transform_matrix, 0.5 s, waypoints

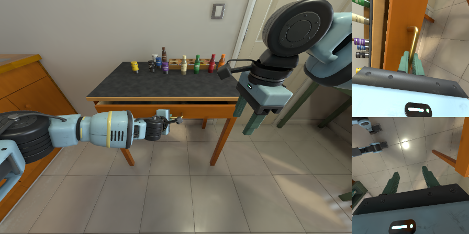R 471 -186 962, -1 0 -100, 100 1 -1, 60. L 698 34 771, 84 -25 -49, -50 0 -86, 12. Base. Head 0 42. Camera 234 1 1191, 74 0 -67, 0 -100 0
right matrix: -0.010 1.000 -0.009 0.471 1.000 0.010 -0.001 -0.186 -0.001 -0.009 -1.000 0.962; gripper: 0.060
left matrix: -0.217 -0.503 0.836 0.698 -0.967 -0.004 -0.254 0.034 0.131 -0.864 -0.486 0.771; gripper: 0.012
base: 0.000 0.000 0.000
head: 0.003 0.733

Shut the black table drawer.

right matrix: -0.010 1.000 -0.010 0.472 1.000 0.010 -0.001 -0.187 -0.001 -0.010 -1.000 0.962
left matrix: -0.219 -0.501 0.838 0.739 -0.968 0.001 -0.252 0.033 0.125 -0.866 -0.485 0.769; gripper: 0.000
